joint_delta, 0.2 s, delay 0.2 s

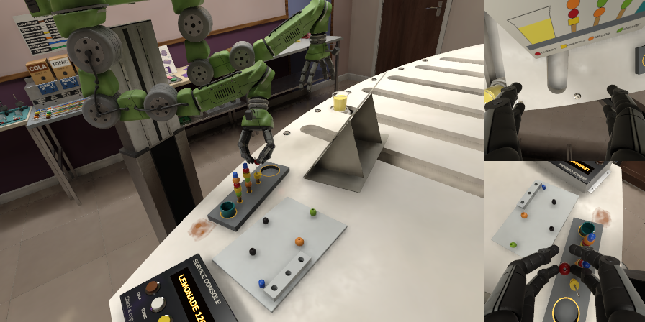R joints -42 -14 88 28 87 148 -46, 450 -34 155, 17 -52 -84, -95 -31 -1, 14, tips 18 -15 146, 18 15 146, -18 16 147, -18 -16 147. L joints 34 -5 95 29 75 -164 115, 447 442 241, 0 0 -100, -28 -96 0, 126, tips 18 74 147, 18 -74 147, -18 -74 147, -18 74 147. Torso joints 828. Base. Camera 881 -604 595, -55 65 -52, 80 58 -14

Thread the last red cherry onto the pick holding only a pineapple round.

R478482573430435600501501t500500500i500500500m500494498r500506498 L500501498501499501500500 B500500500
